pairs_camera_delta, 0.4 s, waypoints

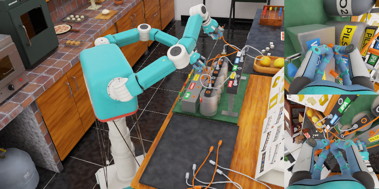R 432 -332 1622, 66 47 59, -70 10 70, 5, tips 0 -14 121, 5 0 116, 0 4 116, -13 0 122. L 413 -177 1891, 75 64 16, 66 -75 -2, 1, tips 0 12 121, 5 0 118, 0 -3 117, -14 0 123. Base. Camera 1138, -11 -80 -59

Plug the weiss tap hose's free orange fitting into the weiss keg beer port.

R: position x=+0 y=+0 z=+0 rotation rx=-0.3 ry=+0.1 rz=+0.0 grip=-5 thumb thumb_x=+1 thumb_y=+31 thumb_z=-27 index index_x=-30 index_y=+0 index_z=-32 middle middle_x=+0 middle_y=-29 middle_z=-31 ring ring_x=+39 ring_y=-4 ring_z=-40 | L: position x=+1 y=+1 z=-1 rotation rx=-0.6 ry=+0.1 rz=-0.1 grip=+23 thumb thumb_x=+0 thumb_y=+9 thumb_z=+2 index index_x=+14 index_y=+0 index_z=+5 middle middle_x=+0 middle_y=-17 middle_z=+5 ring ring_x=-6 ring_y=+0 ring_z=+0 | base forward=+0 left=+0 turn_left=+0.0
